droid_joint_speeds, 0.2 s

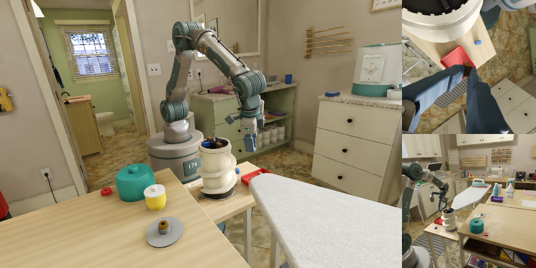R joints 9 28 97 15 66 -41, 549 -20 164, -14 26 -96, -39 87 29, 12. Torso joints 70. Camera 947 -611 481, -71 62 -34, 68 73 -9

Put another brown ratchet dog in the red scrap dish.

[-0.13, 0.25, 0.21, 0.43, -0.79, 1.07, 0.92, 0.000]
